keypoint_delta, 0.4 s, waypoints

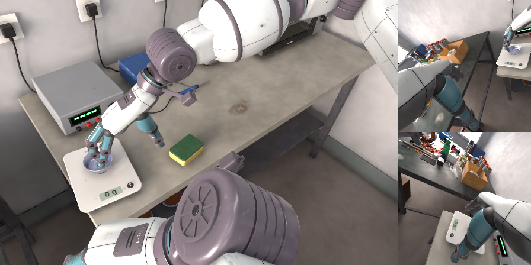R -137 542 457, 0 100 1, -91 1 -41, 119, tips 22 -14 152, 30 130 153, 6 130 154. L -70 460 153, 0 100 0, 99 0 -10, 119, tips 22 14 152, 30 -130 154, 6 -130 154. Camera 1476, 3 72 69, 100 -5 0

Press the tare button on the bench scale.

done
